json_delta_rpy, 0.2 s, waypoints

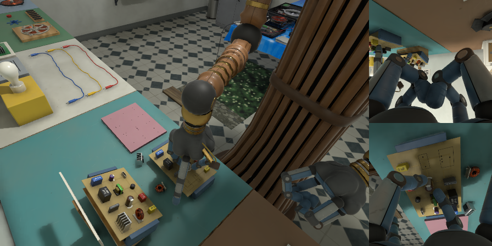R 499 -1 63, 0 -3 -100, 67 -74 2, 24, tips 0 -22 179, 134 0 167, 0 21 179, -136 0 166. L 397 274 138, 73 -26 -63, -18 82 -54, 1, tips 0 8 97, 5 -5 107, 0 -13 125, -9 4 118. Base. Camera 756 315 652, -42 -58 -70, -84 53 6

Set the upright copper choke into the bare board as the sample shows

{"right": {"position": {"x": 0.0, "y": 0.3, "z": 12.6}, "thumb": {"thumb_x": 0.0, "thumb_y": -0.2, "thumb_z": 0.0}, "index": {"index_x": 10.8, "index_y": 0.0, "index_z": -8.1}, "middle": {"middle_x": 0.0, "middle_y": 0.4, "middle_z": 0.0}, "ring": {"ring_x": -9.5, "ring_y": 0.0, "ring_z": -7.5}}, "left": {"position": {"x": -0.4, "y": -0.2, "z": 0.2}, "rotation": {"roll": -0.3, "pitch": -0.5, "yaw": 0.1}, "grip": 0.01, "thumb": {"thumb_x": 0.0, "thumb_y": 4.0, "thumb_z": 67.0}, "index": {"index_x": 3.5, "index_y": 3.5, "index_z": -79.4}, "middle": {"middle_x": 1.0, "middle_y": 1.0, "middle_z": -99.5}, "ring": {"ring_x": -2.5, "ring_y": -6.0, "ring_z": -93.5}}, "base": {"forward": -0.4, "left": 0.2, "turn_left": 0.0}}
